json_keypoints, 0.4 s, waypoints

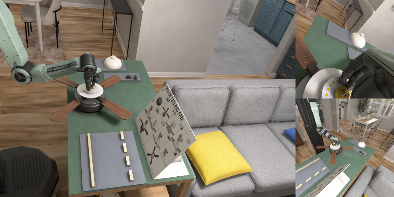R 499 -78 146, 0 0 -100, 52 85 1, 39, tips 19 27 148, 31 85 150, 8 85 150, -14 49 80. Base. Camera 172 -1248 1014, 43 68 -60, 89 -42 16
{"arm": {"points": [499.0, -78.5, 265.9, 484.2, -103.2, 145.7, 514.8, -52.8, 146.0], "thumb": [19.3, 27.2, 148.3], "index": [30.7, 85.4, 150.1], "middle": [7.9, 85.1, 149.7], "ring": [-13.6, 48.7, 79.7]}, "base": [0.0, 0.0, 0.000]}

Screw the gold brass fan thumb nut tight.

{"arm": {"points": [499.9, -77.5, 265.5, 486.9, -98.7, 145.5, 513.3, -56.7, 145.5], "thumb": [19.3, 31.2, 148.3], "index": [30.7, 79.1, 150.1], "middle": [7.9, 80.1, 149.7], "ring": [-13.7, 48.6, 79.3]}, "base": [0.1, 0.0, 0.000]}
